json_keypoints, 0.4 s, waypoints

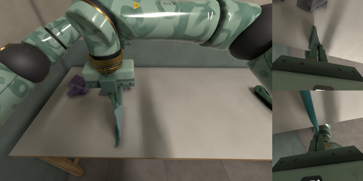R 354 57 1153, 0 -3 -100, 4 -100 3, 4. L 574 73 1155, 0 -4 -100, 7 -100 4, 6. Base. Head 0 45. Camera 135 0 1413, 71 0 -71, 0 -100 0
{"right": {"points": [354.3, 60.9, 1273.1, 353.5, 69.0, 1152.8, 354.4, 44.8, 1153.6]}, "left": {"points": [573.9, 77.0, 1275.0, 575.2, 59.5, 1155.6, 573.4, 85.5, 1154.6]}, "base": [0.0, 0.0, 0.000], "head": [-0.001, 0.785]}

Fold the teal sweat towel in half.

{"right": {"points": [360.5, 43.9, 1307.4, 361.3, 42.5, 1186.9, 366.9, 21.6, 1189.2]}, "left": {"points": [573.0, 103.9, 1309.5, 580.5, 79.6, 1191.4, 572.7, 105.6, 1188.7]}, "base": [0.0, 0.1, 0.000], "head": [-0.001, 0.788]}
